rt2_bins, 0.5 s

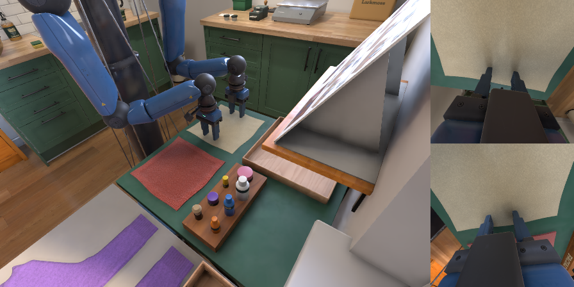R 307 59 24, 1 0 -100, 100 -3 1, 44. L 308 250 18, 0 0 -100, -100 1 0, 44. Base. Camera 781 -453 608, -49 55 -68, 79 61 -7

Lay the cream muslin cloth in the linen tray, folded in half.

0 127 129 124 127 128 130 134 128 128 127 128 128 128 136 128 128 128
